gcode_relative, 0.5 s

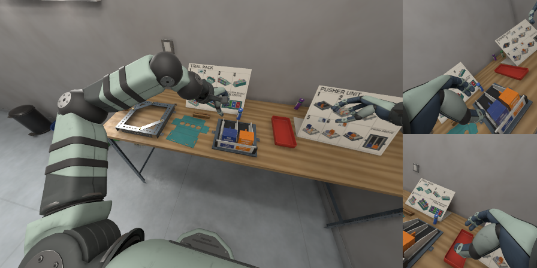R 582 -359 336, 20 54 -82, 98 -4 21, 40, tips 13 13 104, 20 65 106, 5 65 105, -8 34 56. L 545 27 320, 11 -37 -92, -97 18 -19, 40, tips 13 -13 105, 20 -65 105, 6 -65 105, -8 -33 55. Base. Camera 131 16 639, 64 15 -75, 23 -97 0

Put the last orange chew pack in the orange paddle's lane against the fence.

T1 G91 G1 X-0.1 Y0.3 Z0.1 A0.0 B0.0 C0.0 S39.8
T2 G91 G1 X-33.6 Y135.7 Z20.7 A8.5 B-11.4 C-9.7 S40.1
